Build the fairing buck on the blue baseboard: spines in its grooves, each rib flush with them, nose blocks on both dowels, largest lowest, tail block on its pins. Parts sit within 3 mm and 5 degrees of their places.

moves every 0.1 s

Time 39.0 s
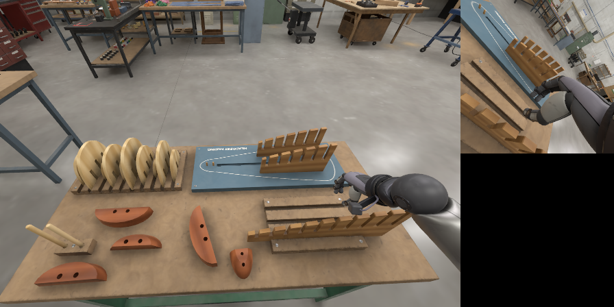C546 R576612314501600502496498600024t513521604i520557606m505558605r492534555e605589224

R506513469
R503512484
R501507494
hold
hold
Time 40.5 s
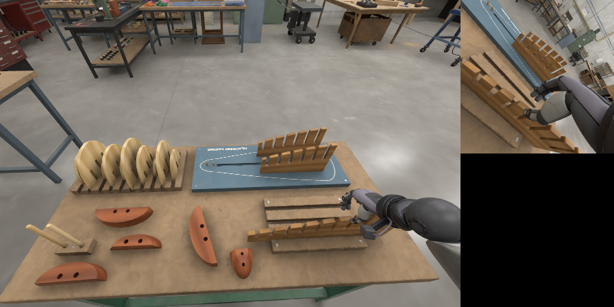C546 R578616306500600500496500600024t513521604i520557606m505558605r492534555e602594215

R499517500
R499524500
R499524500
R498521500
R498517500
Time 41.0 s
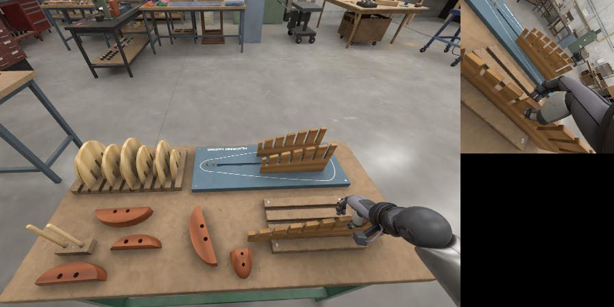C546 R578625306500600500495500600024t513521604i520557606m505558605r492534555e600595213

R499510501
hold
hold
Rt500503500i500495500m500496500
Rt500504500i500494500
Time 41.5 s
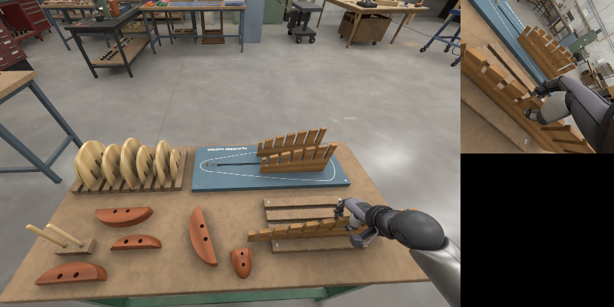C546 R578627307500600500495500600023t513521604i520557606m505557605r492534555e600595212

Ri500494499m500495500
Rt500503500i500494499m500495500
Rt500503500i500495500m500495500
Rm500495500
Rt499503500i500496500m500495500
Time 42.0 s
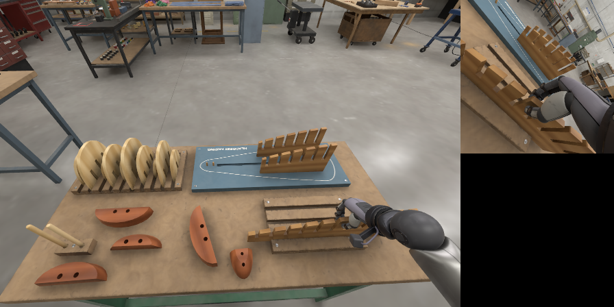C546 R578627307500600500495500600011t513526604i520549606m505550605r492534555e600595212

Rt499499500i500501500m500495500
Rt499500500i500499500m500499500
R499500500t501507498i499496498m500498498
Rt502515496i499492498m500496497r500500498
Rt502518494i498491497m499493496
Rr500500497
Ri498490496m499492496
